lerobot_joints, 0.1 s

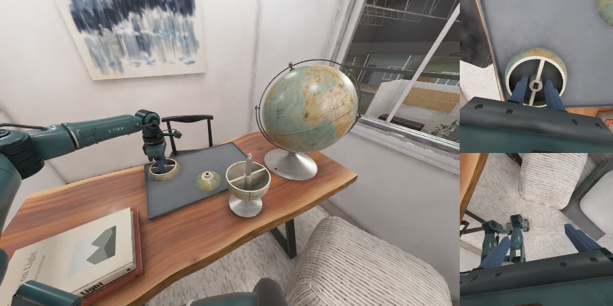R joints 22 113 5 123 -56 101 -148, 278 -371 1011, 0 0 -100, 0 -100 0, 110. L joints 93 54 -101 73 -85 81 -47, 536 389 787, 0 -1 -100, -91 -41 0, 34. Torso joints 255. Base. Head 12 35. Camera 115 18 1200, 80 17 -57, 21 -98 0
{"right_j1.pos": 22.3, "right_j2.pos": 113.4, "right_j3.pos": 5.0, "right_j4.pos": 122.6, "right_j5.pos": -55.7, "right_j6.pos": 100.5, "right_j7.pos": -147.8, "right_grip.pos": 100, "left_j1.pos": 92.8, "left_j2.pos": 54.2, "left_j3.pos": -101.2, "left_j4.pos": 73.5, "left_j5.pos": -85.3, "left_j6.pos": 81.4, "left_j7.pos": -47.0, "left_grip.pos": 31, "t1.pos": 255.0, "forward.pos": 0.0, "left.pos": 0.0, "turn_left.pos": 0.0, "pan.pos": 12.0, "tilt.pos": 35.0}

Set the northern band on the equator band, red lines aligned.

{"right_j1.pos": 22.3, "right_j2.pos": 113.4, "right_j3.pos": 5.1, "right_j4.pos": 122.6, "right_j5.pos": -55.7, "right_j6.pos": 100.5, "right_j7.pos": -147.8, "right_grip.pos": 100, "left_j1.pos": 92.8, "left_j2.pos": 54.2, "left_j3.pos": -101.2, "left_j4.pos": 73.5, "left_j5.pos": -85.3, "left_j6.pos": 81.4, "left_j7.pos": -47.0, "left_grip.pos": 0, "t1.pos": 254.9, "forward.pos": -0.1, "left.pos": -0.1, "turn_left.pos": 0.0, "pan.pos": 12.0, "tilt.pos": 35.0}
